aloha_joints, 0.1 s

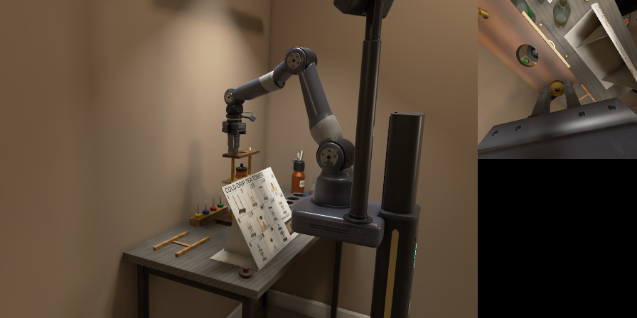R joints 11 32 78 0 70 105, 523 -88 330, 0 0 -100, -90 43 0, 27. Torso joints 575. Base. Camera -305 1444 614, 46 -87 -18, -88 -47 3
[0.191, 0.550, 1.367, 0.004, 1.225, 1.826, 0.25, 0.575, 0.000, 0.000, 0.000]

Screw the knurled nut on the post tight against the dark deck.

[0.192, 0.552, 1.363, 0.006, 1.235, 2.347, 0.21, 0.575, 0.000, 0.000, 0.000]
